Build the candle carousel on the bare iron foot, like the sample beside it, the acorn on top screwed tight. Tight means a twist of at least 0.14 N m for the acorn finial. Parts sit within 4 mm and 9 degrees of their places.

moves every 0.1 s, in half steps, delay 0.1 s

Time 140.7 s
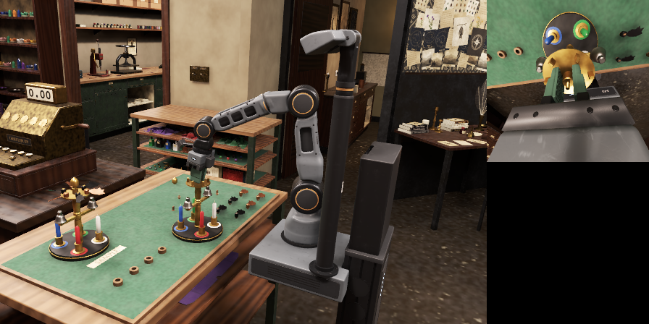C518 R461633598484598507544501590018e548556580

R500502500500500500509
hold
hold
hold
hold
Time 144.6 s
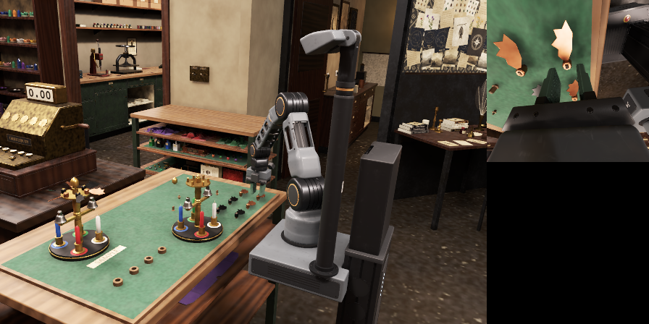C518 R520675673500600501590501457030e543567616

R500518500
R500520500
R500520500
R500518500500500500470
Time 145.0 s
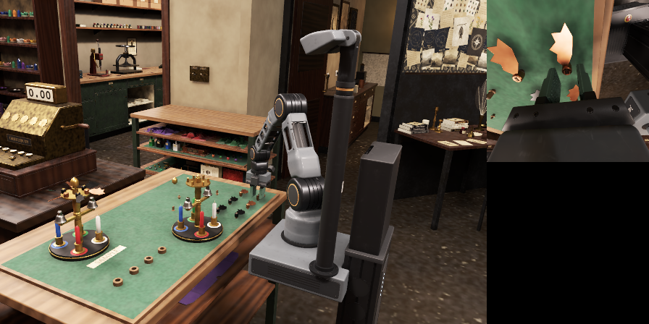C518 R520679673500600501590501457030e542568618

R500510500
R500504500
R500502500
hold
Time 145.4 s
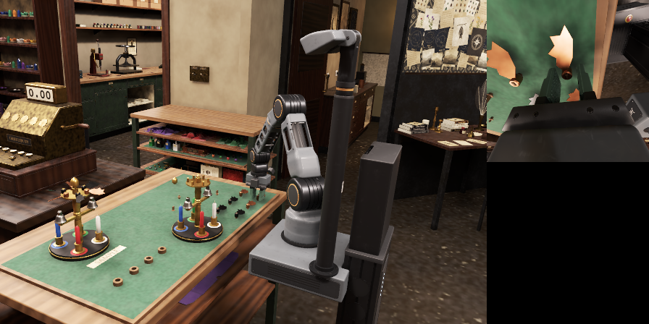C518 R520680673500600501590501457024e541569619

hold
hold
hold
hold
R500486500
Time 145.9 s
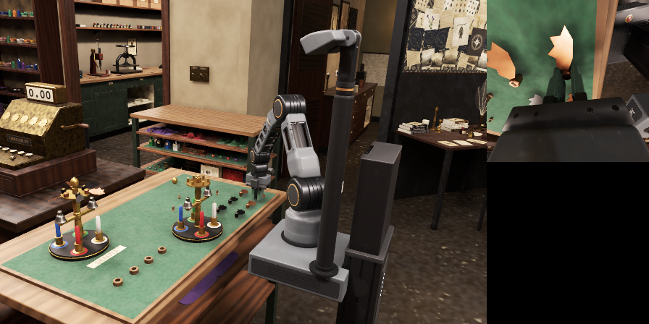C518 R520681673500600501590501457014e541569619

R498472498500498500500
R492460490500490500500
R484454478500476500500
R468442460500454500500
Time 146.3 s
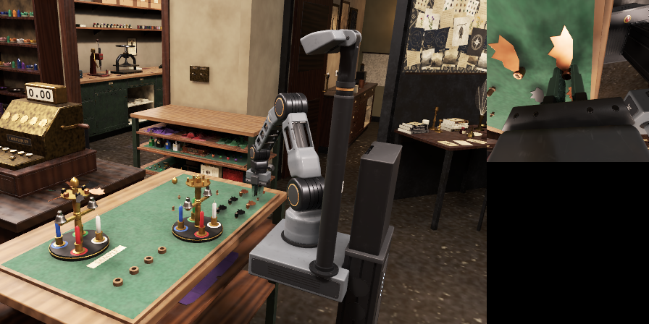C518 R519674672500600501592501462014e543566613

R456434446500436500500
R450432438500426500500
R450432436500424500500
R450432434500422500500
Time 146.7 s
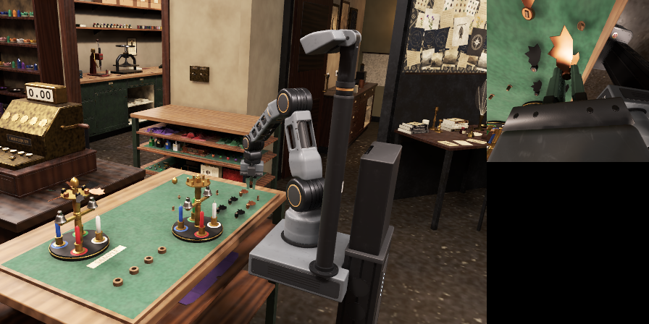C518 R509660660500600501600500509014e545560599

R448432432500422500500
R448436432500422500500
R448436432500420502500
R448438434500420502500
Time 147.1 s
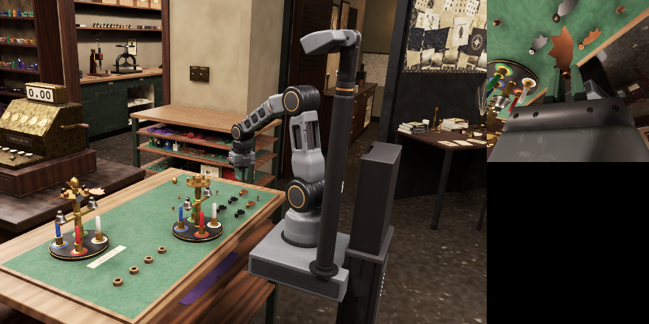C518 R498646645499600502578500563014e549557587

R448438432500420500500
R446442432500420500500
R446444430498420502500
R448446430498420502500
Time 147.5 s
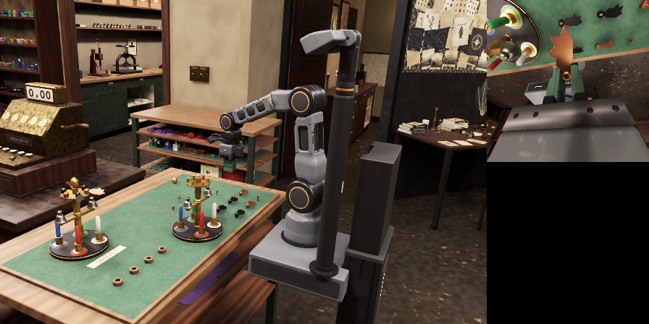C518 R486632630498600502528499596014e553556582

R448450430498420502500
R448454430500420500500
R446460428500420500500
R446466428498420502500
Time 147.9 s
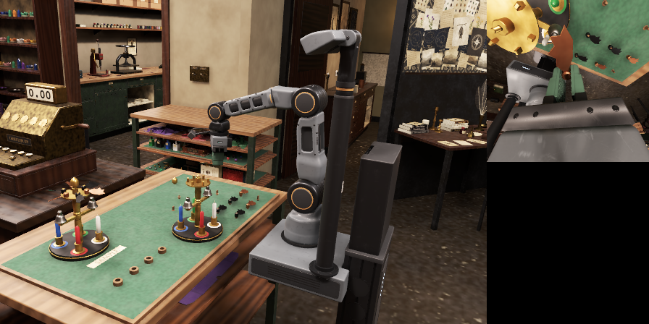C518 R475622615497600500469499595014e552556581

R448476426498422502500
R450494424498422500500
R452512428498428500500
R462534444498448502500
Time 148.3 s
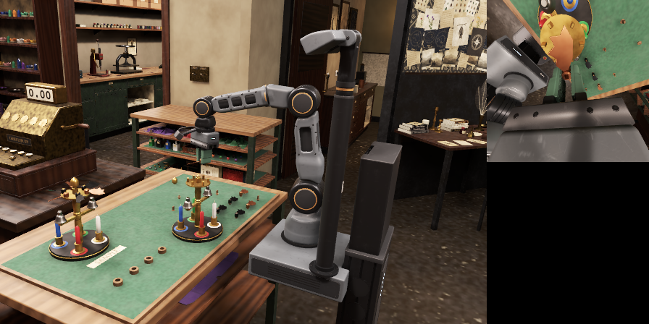C518 R464618599498600498421500561014e545557581

R476548462498468502500
R488544478500484500500
R496534490500494500500
R500518496
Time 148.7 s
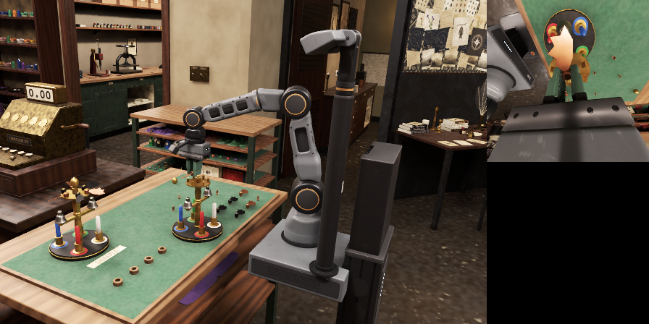C518 R459627591498600497409500542014e541557581

hold
hold
hold
R500500500
R500504500
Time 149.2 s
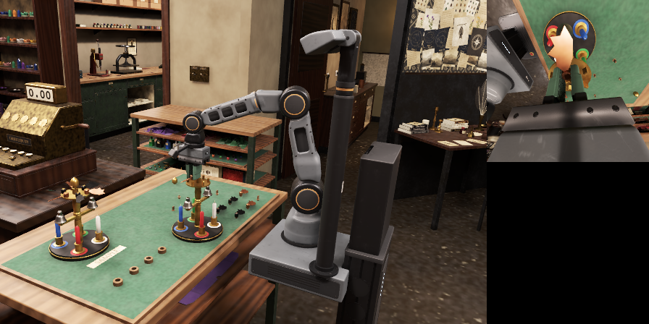C518 R459629591498600497409499542014e541557581

R500506500
R500506500
R500506500
R500510500
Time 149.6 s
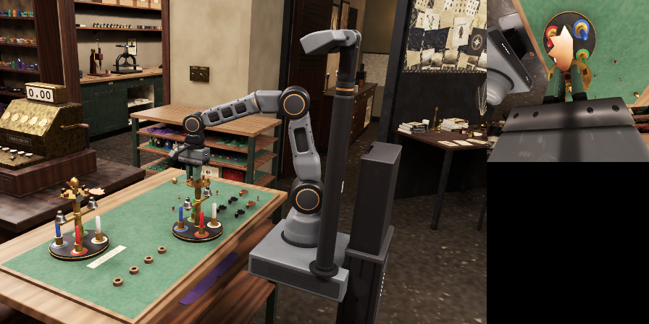C518 R459630591498600497409499542014e541557581

R500512500
R500512500
R500510500
R500510500
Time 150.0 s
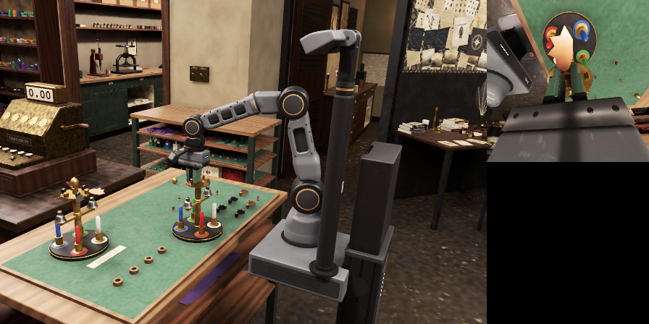C518 R459633591498600497409499542014e540558581

R500510500
R500508500
R500506500500500502510
R500502500500500500507
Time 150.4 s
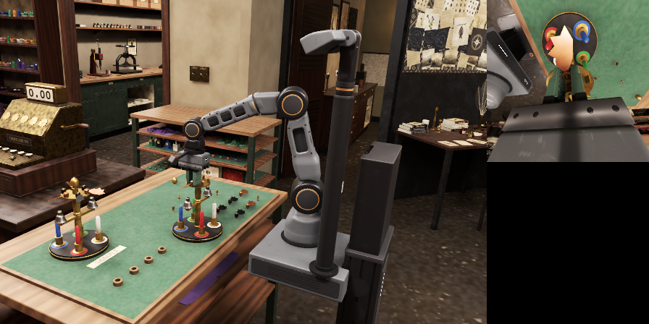C518 R459634591497600497409499542014e540558581

hold
R500502500500500500500
hold
hold
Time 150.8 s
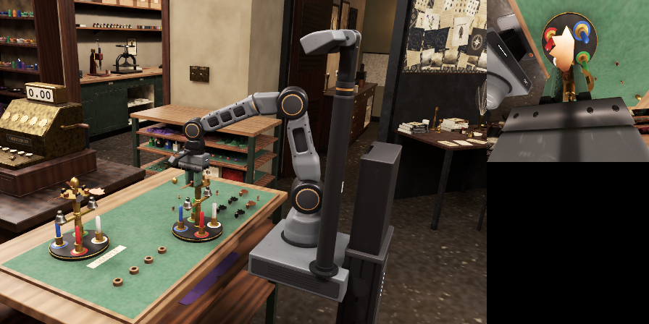C518 R459635591497600497409499542021e540558581

hold
hold
R498486500
R498472500
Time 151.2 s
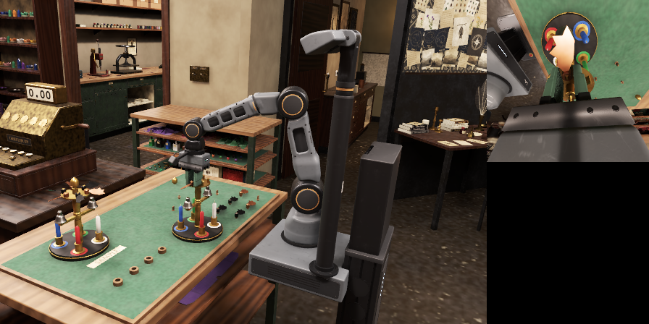C518 R459634591497600497409499542021e540558581

R502460504
R506456514500500500508
R518462538
R530472564502500500500
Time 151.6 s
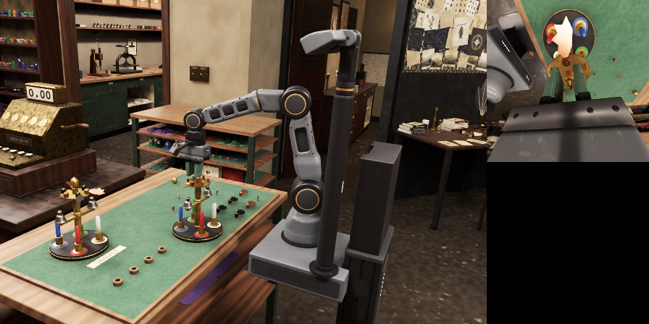C518 R461625595497600497409499542021e543557581

R539498580502500498500
R539524584502502498500
R535548580502502498500
R532564574
